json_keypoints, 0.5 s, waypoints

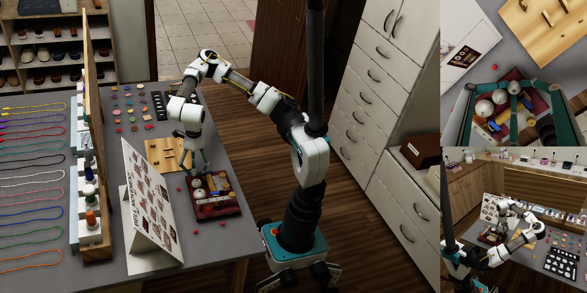R 508 -105 78, -1 1 -100, -94 -34 1, 27, tips 0 -18 199, 18 11 199, -18 11 199. Base. Camera 758 982 1228, -23 -71 -67, -96 26 6
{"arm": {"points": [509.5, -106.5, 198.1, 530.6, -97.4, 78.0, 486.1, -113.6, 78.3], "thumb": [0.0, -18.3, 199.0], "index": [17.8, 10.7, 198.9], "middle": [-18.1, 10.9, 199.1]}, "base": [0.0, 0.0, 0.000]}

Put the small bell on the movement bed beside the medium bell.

{"arm": {"points": [509.2, -106.5, 186.5, 523.2, -99.8, 66.4, 492.8, -110.9, 66.6], "thumb": [0.0, -12.5, 197.8], "index": [9.8, 6.0, 196.5], "middle": [-10.0, 5.3, 196.8]}, "base": [0.0, -0.1, 0.000]}
